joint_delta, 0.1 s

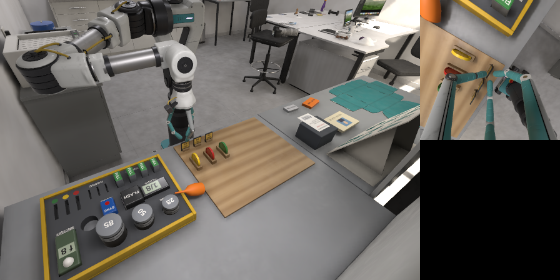R joints 78 56 -80 141 82 -94 -98, 411 -162 76, 0 1 -100, -100 -3 0, 18, tips 0 -15 199, 14 8 200, -13 8 200. Torso joints 316. Base. Camera 979 -418 598, -63 41 -65, 51 86 5

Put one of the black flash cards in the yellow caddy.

R498500499500496502500501t500500500i500500500m500501500 B500500500
